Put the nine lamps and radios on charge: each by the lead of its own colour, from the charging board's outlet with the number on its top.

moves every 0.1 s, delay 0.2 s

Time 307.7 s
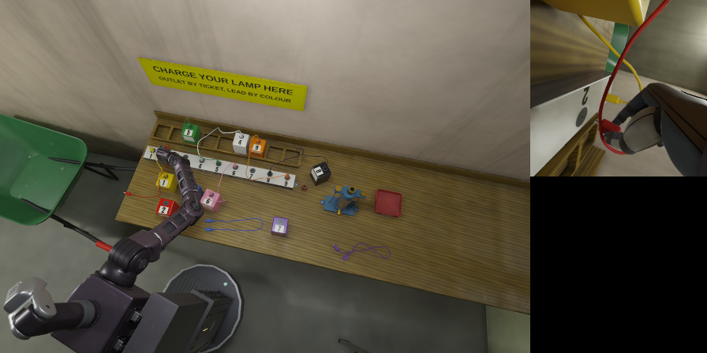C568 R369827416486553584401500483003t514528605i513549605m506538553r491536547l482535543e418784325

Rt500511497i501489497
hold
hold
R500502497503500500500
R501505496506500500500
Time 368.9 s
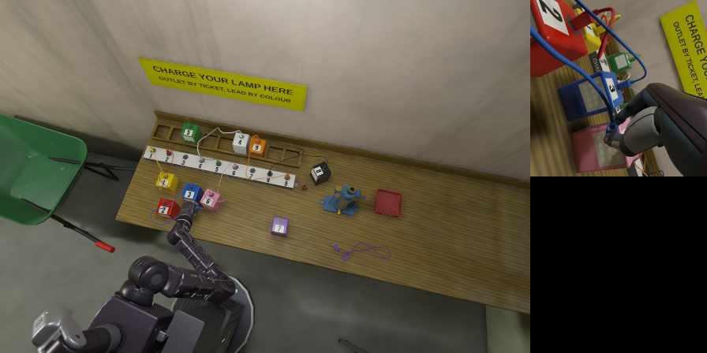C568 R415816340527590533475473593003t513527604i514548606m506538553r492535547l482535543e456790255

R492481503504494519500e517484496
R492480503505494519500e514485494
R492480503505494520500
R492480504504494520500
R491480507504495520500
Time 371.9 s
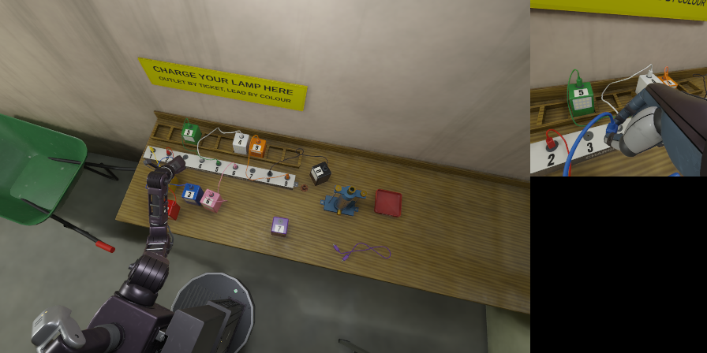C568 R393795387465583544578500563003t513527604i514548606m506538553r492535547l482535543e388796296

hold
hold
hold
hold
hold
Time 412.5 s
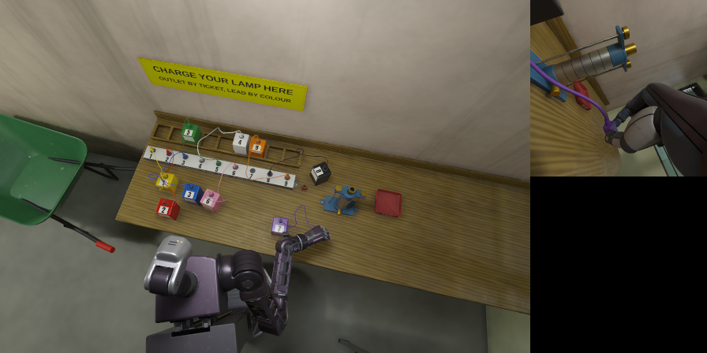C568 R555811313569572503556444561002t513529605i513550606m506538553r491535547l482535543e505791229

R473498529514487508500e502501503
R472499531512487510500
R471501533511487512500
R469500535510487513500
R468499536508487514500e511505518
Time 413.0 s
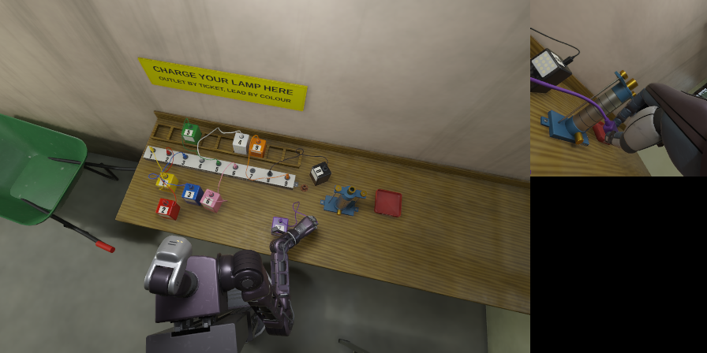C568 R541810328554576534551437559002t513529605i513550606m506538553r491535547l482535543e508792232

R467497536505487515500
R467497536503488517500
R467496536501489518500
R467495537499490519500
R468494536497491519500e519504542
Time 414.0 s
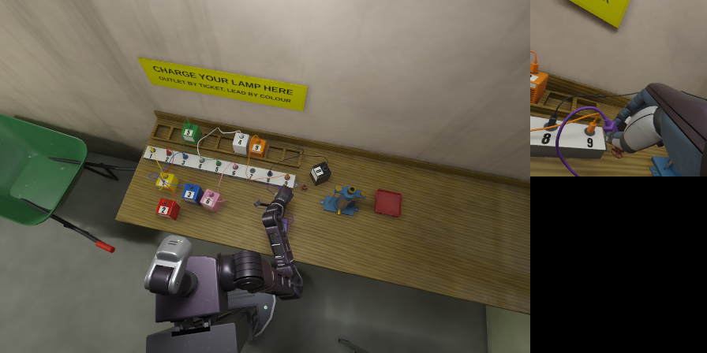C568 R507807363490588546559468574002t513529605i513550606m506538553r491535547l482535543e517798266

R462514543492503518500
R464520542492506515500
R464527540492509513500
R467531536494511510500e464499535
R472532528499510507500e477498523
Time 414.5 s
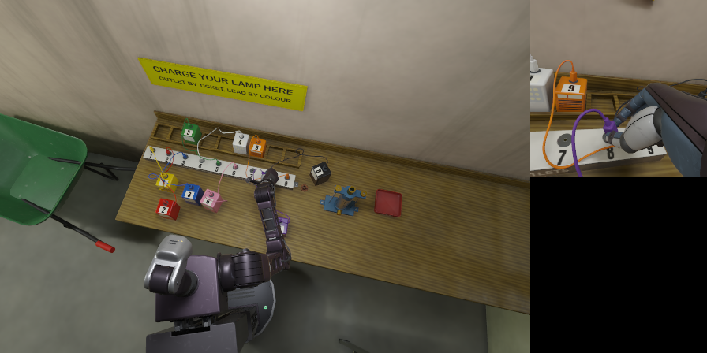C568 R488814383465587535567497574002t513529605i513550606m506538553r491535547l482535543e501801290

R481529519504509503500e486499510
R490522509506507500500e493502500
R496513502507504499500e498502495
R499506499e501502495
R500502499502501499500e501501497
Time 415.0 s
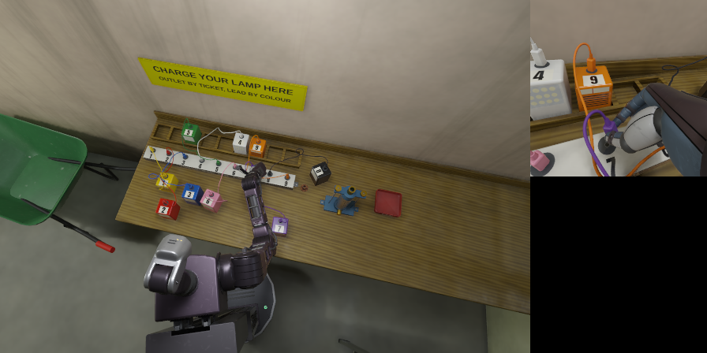C568 R478827394464584541577503563002t513529605i513550606m506538553r491535547l482535543e493801295

hold
hold
R499499499
hold
hold
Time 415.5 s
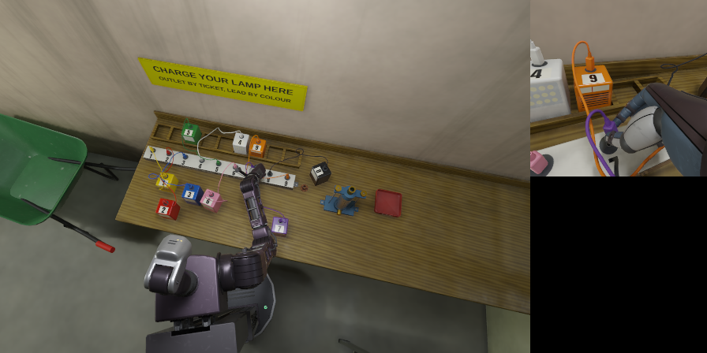C568 R478828394465583544578500563002t513529605i513550606m506538553r491535547l482535543e493801295

R499501498504499504500
R499502498508499508500
R500503497510500510500
R499503497510500510500
R499503497510500511500
R499503497510500510500
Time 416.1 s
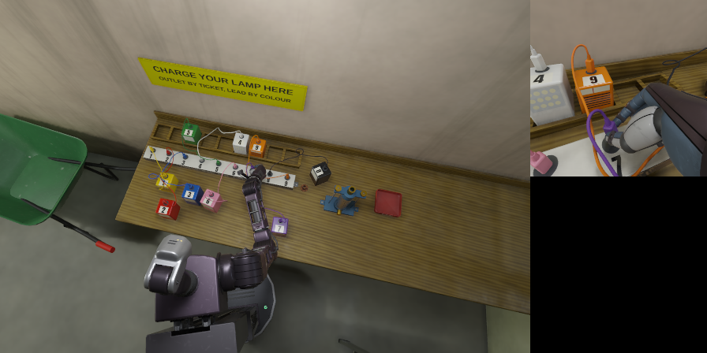C568 R478829394455572552577503563002t513529605i513550606m506538553r491535547l482535543e494803290

R499502498507500506500t504522491r500501499
hold
hold
hold
hold
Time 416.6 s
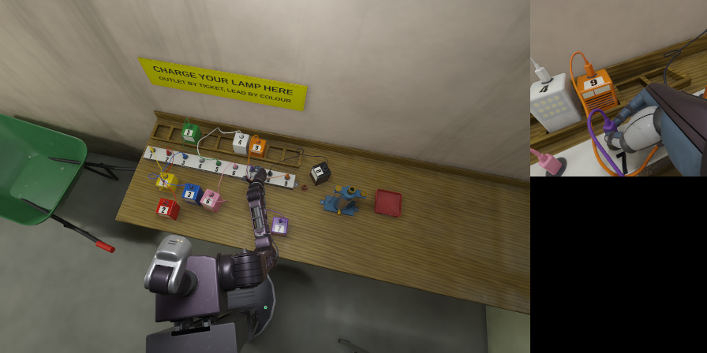C568 R477829393448563558577504564002t513529605i513550606m506538553r492536547l482535542e494804286

hold
hold
R499500499
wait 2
R500500500498500500500
R500501501496500500500
R500503501
R499504500499500499500
R498505499501500498500e502499500
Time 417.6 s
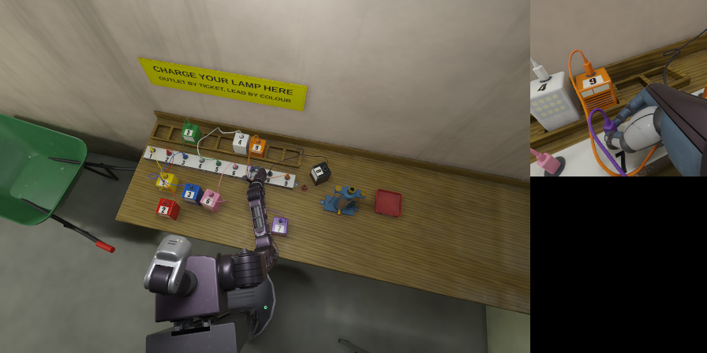C568 R478830393449565556577506564002t513529605i513550606m506538553r492536547l482535542e495803287

R498506498502500497500e503499499
R498508499502500496500e502500498
R498510499502500495500t500522491e499501498
hold
hold
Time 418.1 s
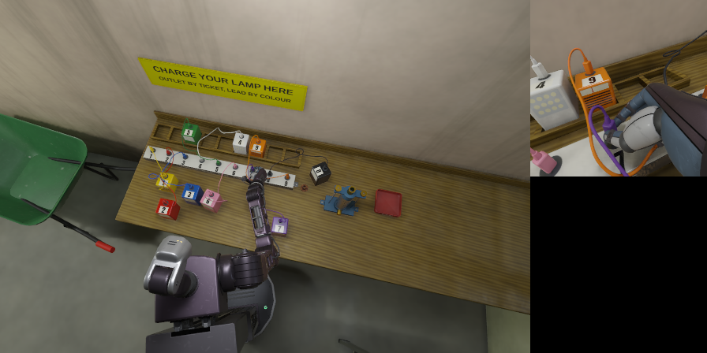C568 R478831393451565559577501564001t516530604i513550606m506538553r492536547l482535542e496803287

R497507499499500500500
hold
hold
R497502500498500501500
R497498500496500503500
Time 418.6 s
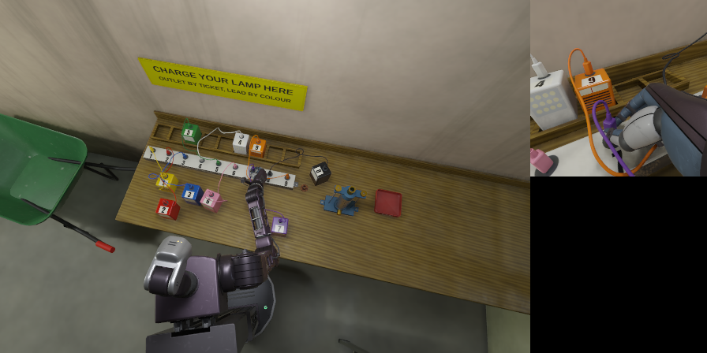C568 R478832393453565560577498563000t517531604i513551606m506538553r492536547l482535542e496803286

R498494501495500504500
R498492501496500504500
R499493500498500503500
hold
hold
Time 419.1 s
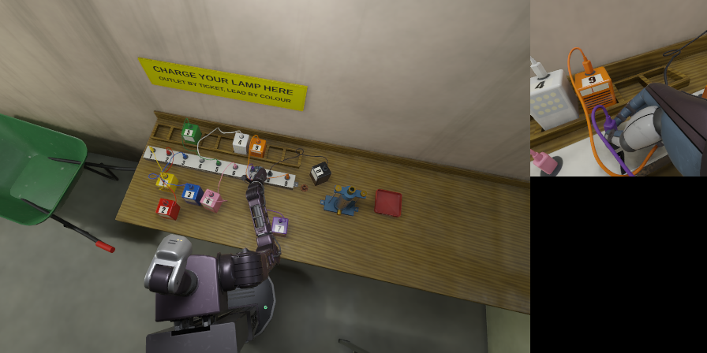C568 R478830393450566556577505563001t514531604i513551606m506538553r492536547l482535542e498802288

hold
R498502500503500497500
R497504499505500495500
R497505498504500495500
R498504499
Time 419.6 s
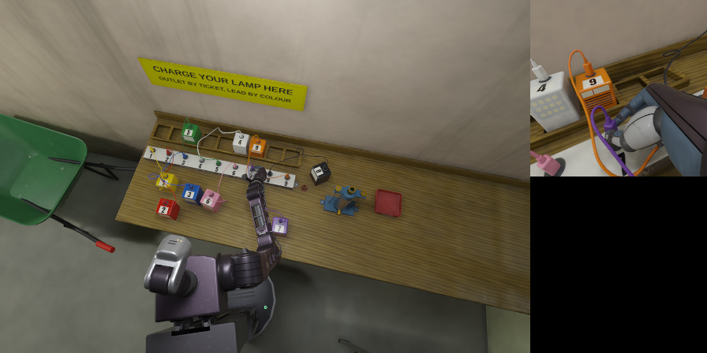C568 R478830393450565557577503563001t514531604i513551606m506538553r492536547l482535542e496803287

R499505499502500498500
R499506499502500497500
R498508499503500496500e497501498
R498509499503500496500e498501498
R498508499502500497500e499501499
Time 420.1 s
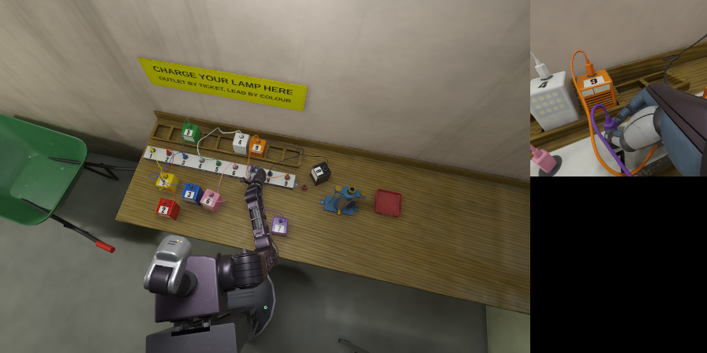C568 R477831393454565561577495563001t515531604i513551606m506538553r492536547l482535542e494803286

R498506499
hold
hold
R498506500500500498500t501524489i505473487
R498508499501500497500t501525488i505472486e499500499
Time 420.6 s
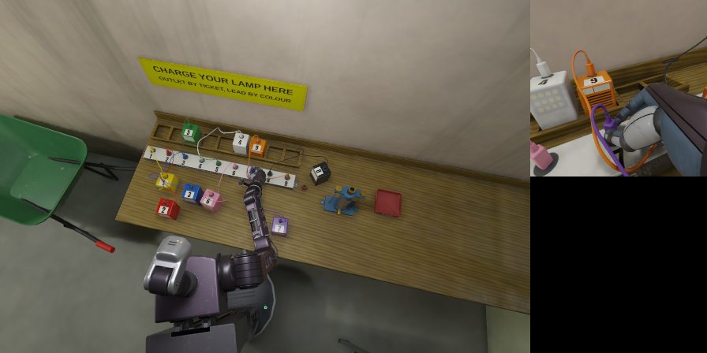C568 R477832393456564563577491563001t515531604i513552606m506538553r492536547l482535542e494804285

R498510499501500496500t501526488e499500499
R498510499502500496500i505472486e499500500
R497511499502500496500e497501499
R497512500501500496500e496501500
R497512500e496501500
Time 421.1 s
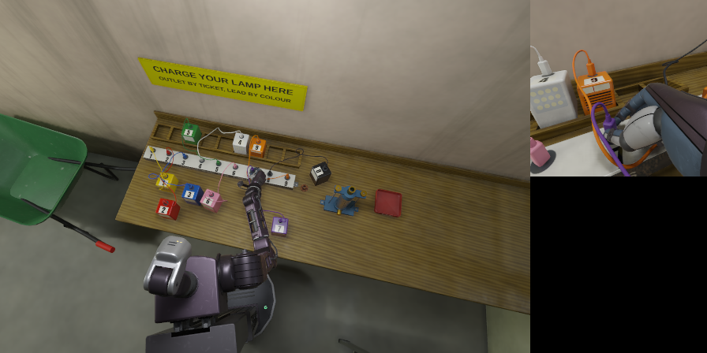C568 R477834393459563566576484562000t516532604i514552606m506538553r492536547l482535542e494804285

Re497501500
hold
hold
hold
R500506499499500500500t498520490i504473488m500500501r500500501l500500501
R501502498500500500500t497507496i502486494m500500502r500499503
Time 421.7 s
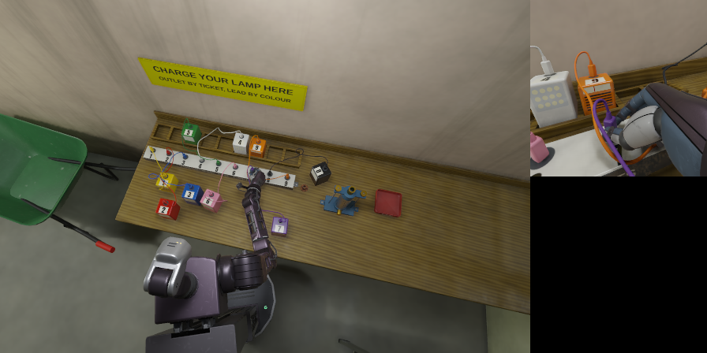C568 R477834392461563567576481562000t517533604i513553606m506538553r492536547l482535542e493804284

R501501498500500500500t496491500i500501498m500499505r500498507l501498504
Rt495486501i498506499m500498507r500499505l501498506
Rt495485501i499507500m500499504
Rt498490500i499507500m500500502r500500502
Rt499496500i500502500m500500502
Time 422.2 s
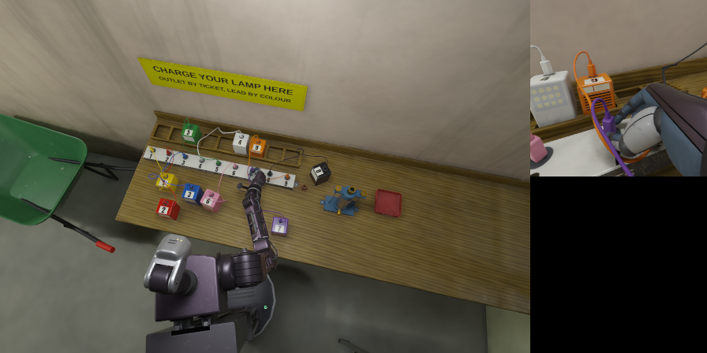C568 R478834392461563567576480562015t513520604i513559605m506536559r492535553l482533548e494804283

Rm500500503r500500502l500500501
hold
R501497498r500500501l500500501
R504489493
R507477486501500499500
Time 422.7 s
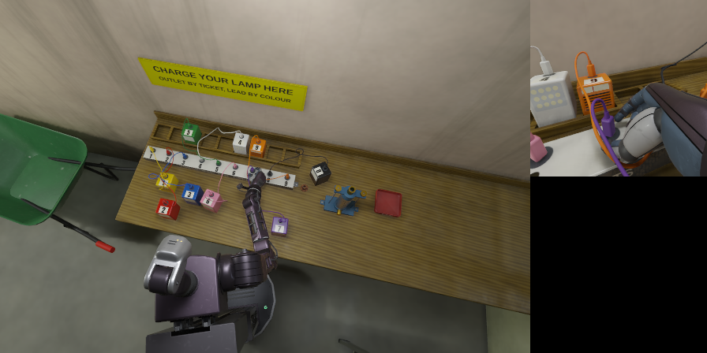C568 R478834392461563567576481562017t513518604i513560605m506536562r492534555l482533550e494804283

R507464477503500498500t500501500e522498478
R504456472507499497500e521498473
R498452471511498495500
R493452473514498493500
R490453476516497492500
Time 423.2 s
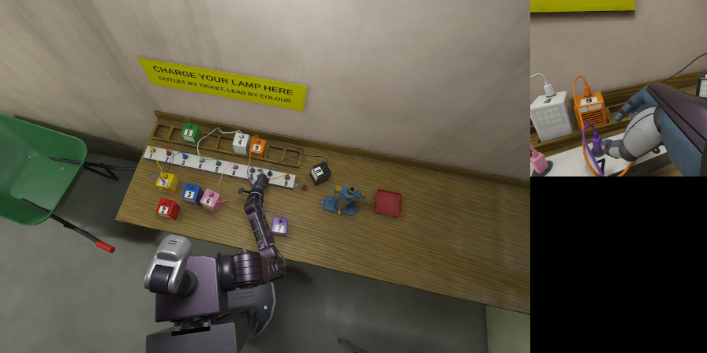C568 R481817381462559572574473561017t513519604i513560605m506536562r492534555l482533550e503803272

R487454477518497491500e494500474
R487455477518496491500e494499476
R487457478517495491500e494499478
R488461480515495492500e496499482
R490467484513496493500e497499486
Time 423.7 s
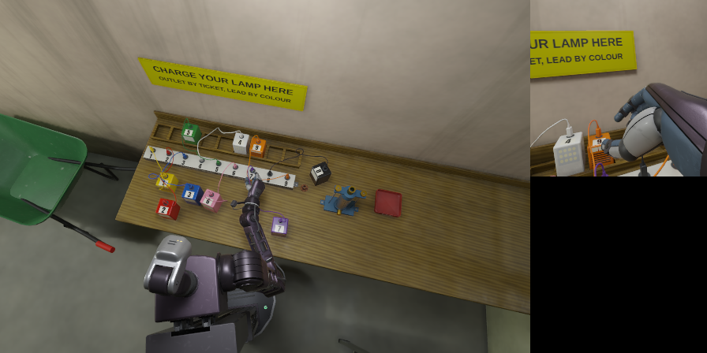C568 R476794370465542584565447554017t513519604i513560605m506536562r492534555l482533550e501803260

R492475488510497495500e498499490
R494483492507498497500e498499494
R496491496504499498500
hold
hold
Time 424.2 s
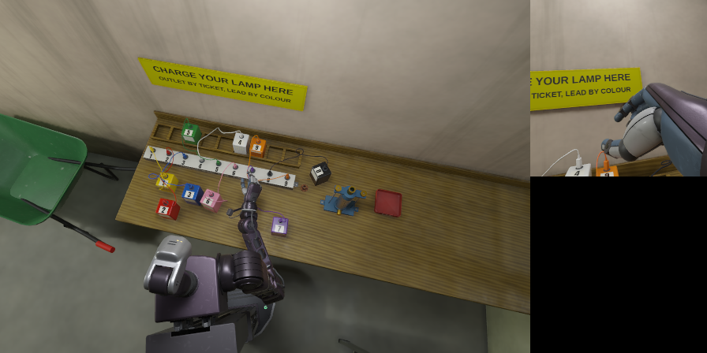C568 R473782364464532588558434548017t513519604i513560605m506536562r492534555l482533550e501803255

hold
hold
hold
hold
hold
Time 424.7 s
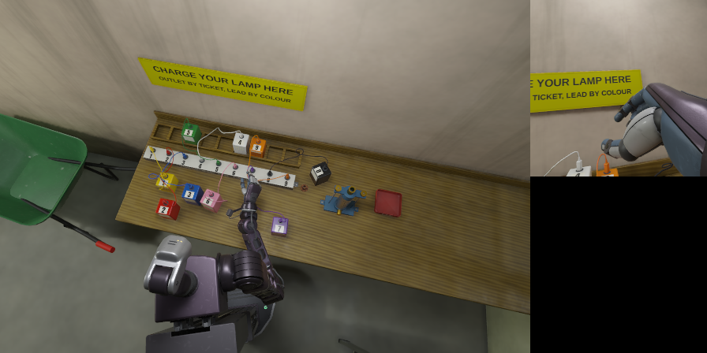C568 R473782364464532588558434548017t513519604i513560605m506536562r492534555l482533550e501803255

hold
hold
hold
hold
hold
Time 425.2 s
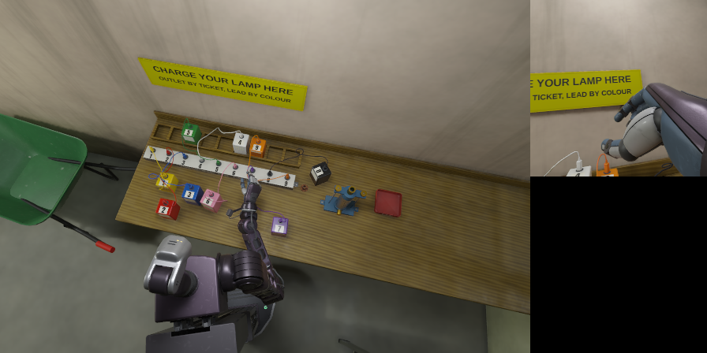C568 R473782364464532588558434548017t513519604i513560605m506536562r492534555l482533550e501803255

done
